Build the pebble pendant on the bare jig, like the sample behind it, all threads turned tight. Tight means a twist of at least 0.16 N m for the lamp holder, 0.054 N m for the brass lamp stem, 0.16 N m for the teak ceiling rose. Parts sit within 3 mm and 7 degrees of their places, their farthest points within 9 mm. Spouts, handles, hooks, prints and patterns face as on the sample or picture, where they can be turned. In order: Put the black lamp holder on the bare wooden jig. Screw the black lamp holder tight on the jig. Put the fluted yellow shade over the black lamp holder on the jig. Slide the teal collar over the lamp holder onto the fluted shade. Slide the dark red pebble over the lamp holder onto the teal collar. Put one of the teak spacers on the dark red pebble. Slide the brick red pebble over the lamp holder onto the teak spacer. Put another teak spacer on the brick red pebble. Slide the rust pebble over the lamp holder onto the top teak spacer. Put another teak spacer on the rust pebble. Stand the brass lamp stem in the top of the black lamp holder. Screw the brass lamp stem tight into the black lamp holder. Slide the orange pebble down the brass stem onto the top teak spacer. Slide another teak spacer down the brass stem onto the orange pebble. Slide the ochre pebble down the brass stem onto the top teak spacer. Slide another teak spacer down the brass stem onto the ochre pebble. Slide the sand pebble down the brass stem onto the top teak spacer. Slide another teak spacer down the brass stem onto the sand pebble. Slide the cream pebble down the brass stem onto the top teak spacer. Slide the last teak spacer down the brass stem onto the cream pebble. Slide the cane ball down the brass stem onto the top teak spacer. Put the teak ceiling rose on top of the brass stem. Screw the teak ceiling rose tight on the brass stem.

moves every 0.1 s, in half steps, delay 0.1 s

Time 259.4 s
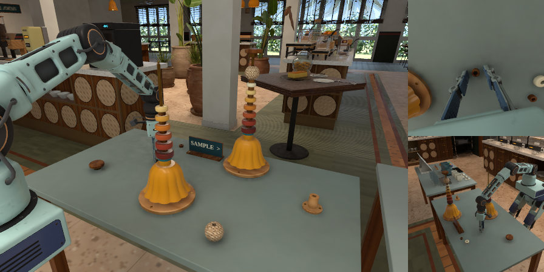C522 R450631494500600499474501596042e424512426

R500500498500500500500
R500500500
hold
hold
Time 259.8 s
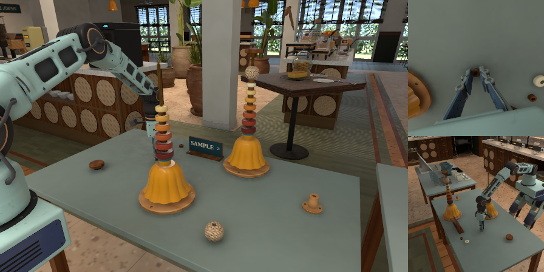C522 R450631494500600499474501596021e424512426

hold
hold
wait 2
R502484496
R503462492
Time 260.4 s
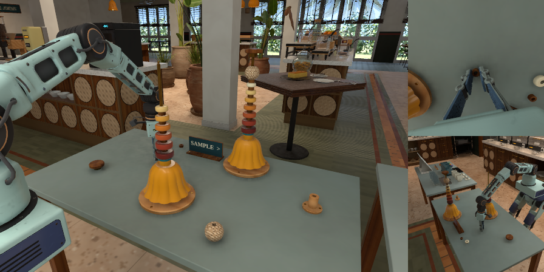C522 R450631494500600499474501596020e424511426

R506428485
R509404477e491430473
R511384475
R511376473498502500500
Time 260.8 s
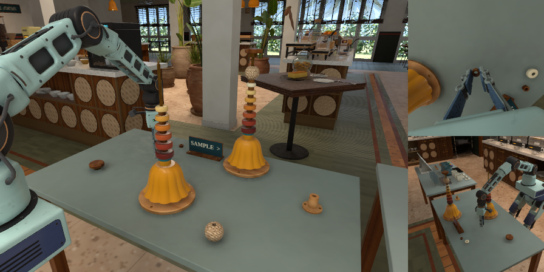C522 R452614491500600500474500596020e422497420

R513372472498508500500
R511372473498512500500
R511372473498516500500e489440457
R511374473498518500500e487448459
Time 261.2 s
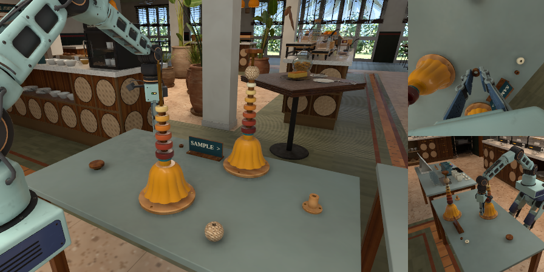C522 R454590486500600500478500598020e421484412

R511376471498520500500e491454459
R511378469498524500500e493458458
R512378464498526500500e493460458
R514378460498528500500e495464458
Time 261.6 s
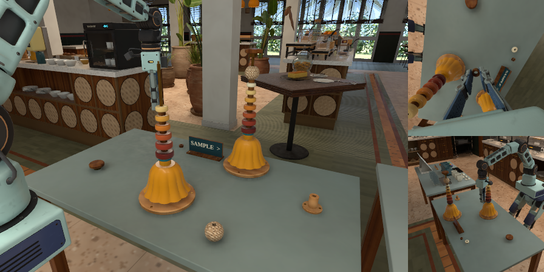C522 R457560478500600500496500600020e418471400

R515384456498530500500e497466458
R516386448500532500500e497466456
R519390437500532500500
R520400425498532502500
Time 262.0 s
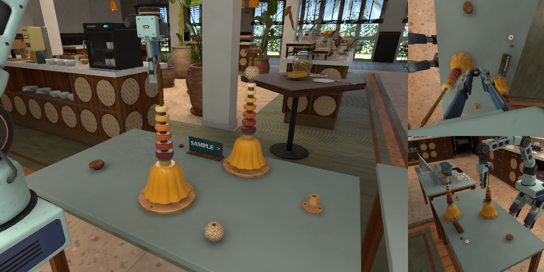C522 R460534468500600500519500598020e417463389

R526416412498528502500
R529436402498524500500
R525460405498514500500
R523480415498506500500
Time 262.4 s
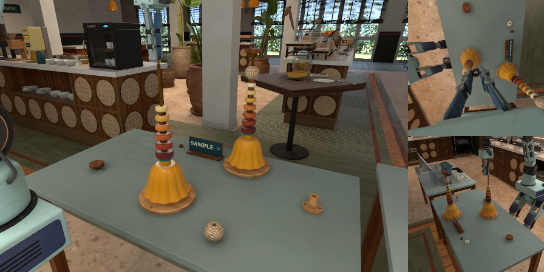C522 R466517449500600500538500593020e417455374

R517494438
R510500463
R504502485
hold
